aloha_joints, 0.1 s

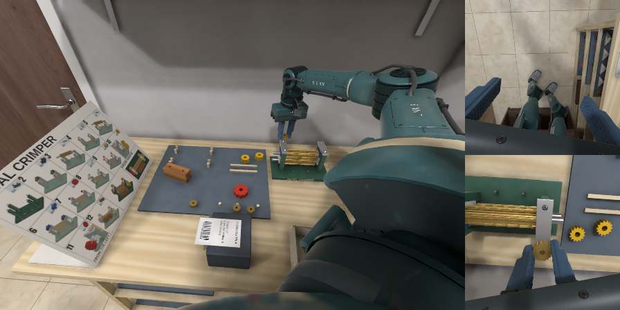R joints 88 75 -103 61 -83 77 -165, 428 -614 143, 0 0 -100, 49 87 0, 23. L joints 104 76 -89 121 -80 101 -105, 360 329 299, 0 0 -100, 49 -87 0, 110. Torso joints 500. Base. Head -42 41. Camera 92 -56 586, 56 -51 -66, -67 -74 0
[1.814, 1.334, -1.555, 2.113, -1.391, 1.754, -1.835, 1.00, 1.541, 1.305, -1.803, 1.070, -1.450, 1.343, -2.882, 0.21, 0.500, 0.000, 0.000, 0.000, -0.733, 0.715]

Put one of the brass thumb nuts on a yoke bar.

[1.814, 1.335, -1.555, 2.114, -1.392, 1.754, -1.835, 1.00, 1.513, 1.296, -1.806, 1.059, -1.439, 1.315, -2.898, 0.00, 0.500, 0.000, 0.000, 0.000, -0.733, 0.715]
